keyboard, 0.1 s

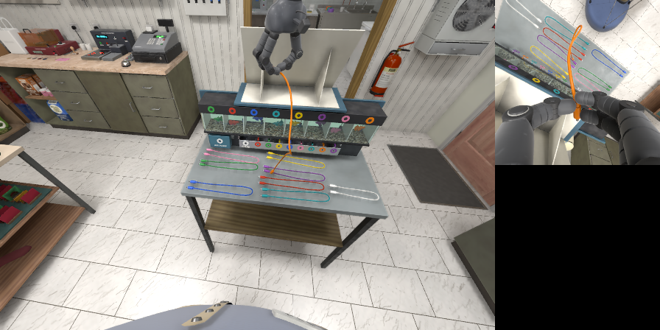R 88 226 615, -9 99 11, -92 -4 -39, 1, tips 0 -14 160, 15 5 160, -15 15 161. Base. Camera 706, 0 73 68, 100 0 0

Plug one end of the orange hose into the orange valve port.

> d23 r15 w3 e1 x1
